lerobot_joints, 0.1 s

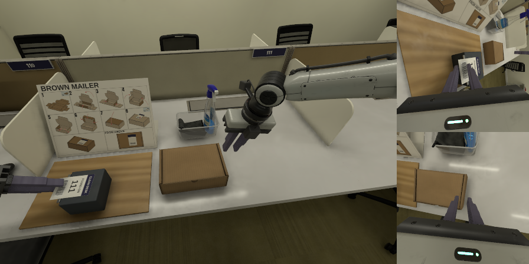R joints 104 40 -120 99 93 -53 58, 525 -168 911, 21 17 -96, 1 -98 -17, 27. L joints 63 66 -93 55 153 -67 -31, 497 403 839, 25 -72 -65, 1 -67 74, 26. Torso joints 393. Base. Camera 151 -10 1365, 71 -9 -70, -13 -99 0
{"right_j1.pos": 104.2, "right_j2.pos": 40.3, "right_j3.pos": -119.9, "right_j4.pos": 99.2, "right_j5.pos": 92.9, "right_j6.pos": -53.1, "right_j7.pos": 57.6, "right_grip.pos": 21, "left_j1.pos": 63.3, "left_j2.pos": 65.7, "left_j3.pos": -93.5, "left_j4.pos": 55.5, "left_j5.pos": 152.5, "left_j6.pos": -66.5, "left_j7.pos": -31.2, "left_grip.pos": 20, "t1.pos": 392.9, "forward.pos": 0.0, "left.pos": 0.0, "turn_left.pos": 0.0}

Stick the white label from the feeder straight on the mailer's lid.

{"right_j1.pos": 104.1, "right_j2.pos": 40.3, "right_j3.pos": -120.0, "right_j4.pos": 99.2, "right_j5.pos": 92.7, "right_j6.pos": -53.0, "right_j7.pos": 57.7, "right_grip.pos": 21, "left_j1.pos": 61.6, "left_j2.pos": 66.9, "left_j3.pos": -89.2, "left_j4.pos": 58.2, "left_j5.pos": 149.4, "left_j6.pos": -65.9, "left_j7.pos": -28.6, "left_grip.pos": 20, "t1.pos": 394.5, "forward.pos": 0.0, "left.pos": 0.0, "turn_left.pos": 0.0}
